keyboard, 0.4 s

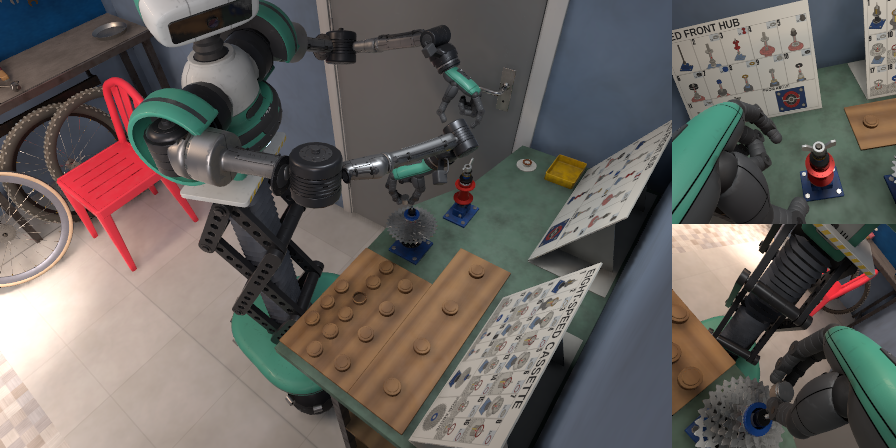R 88 790 780, -3 100 1, -93 -3 36, 14, tips 15 33 124, 24 60 124, 6 64 125, -10 43 56, -22 42 51. L 243 724 977, -19 90 -38, -89 1 46, 40, tips 15 -9 117, 15 -85 118, 6 -43 75, -9 -40 66, -21 -39 60. Base. Camera 995, -8 74 67, 99 10 0

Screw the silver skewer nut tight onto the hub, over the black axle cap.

R> d12 f15 w5 q1 x14 thumb -1 -1 1 index 0 1 0 middle 0 2 1 L> x1
